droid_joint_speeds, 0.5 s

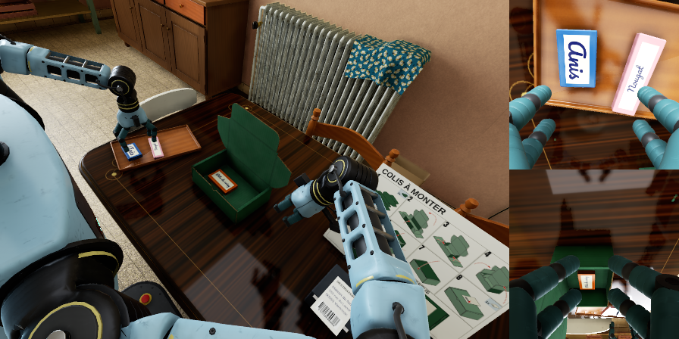R joints 100 56 -104 99 -65 68 35, 489 -176 191, 0 42 -91, -100 -2 0, 25, tips 19 -21 131, 19 20 131, -19 21 131, -19 -21 131. L joints 105 92 -123 123 -100 75 29, 351 377 86, 0 -1 -100, 100 -6 0, 79, tips 19 48 131, 19 -47 131, -19 -47 131, -19 48 131. Torso joints 671. Base. Camera 125 -350 715, 53 44 -72, 73 -67 13

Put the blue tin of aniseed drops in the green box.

[0.00, 0.00, 0.00, 0.00, 0.00, 0.00, 0.00, 0.77, 0.000, 0.000, 0.000, 0.000, 0.000, 0.000, 0.000, 0.000, 0.000, 0.000, 0.000, 0.000, -0.04, 0.09, 0.03, -0.01, -0.01, 0.00, -0.10, 0.29, 0.000, 0.000, 0.000, 0.000, 0.000, 0.000, 0.000, 0.000, 0.000, 0.000, 0.000, 0.000, 0.000, 0.000, 0.000, 0.000]
